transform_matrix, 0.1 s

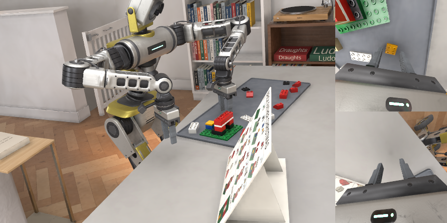R 371 -285 82, 0 0 -100, -92 40 0, 46. L 371 96 39, 0 1 -100, -92 40 0, 46. Base. Camera 1234 -1235 717, -62 69 -38, 77 62 -13
right matrix: -0.400 -0.917 0.003 0.371 -0.917 0.400 -0.002 -0.285 0.001 -0.003 -1.000 0.082; gripper: 0.046
left matrix: -0.396 -0.918 0.000 0.371 -0.918 0.396 0.006 0.096 -0.005 0.003 -1.000 0.039; gripper: 0.046
base: 0.000 0.000 0.000

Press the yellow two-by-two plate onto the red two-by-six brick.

right matrix: -0.400 -0.917 0.003 0.371 -0.917 0.400 -0.002 -0.285 0.001 -0.004 -1.000 0.082
left matrix: -0.395 -0.919 0.001 0.371 -0.919 0.395 0.004 0.096 -0.004 0.001 -1.000 0.024
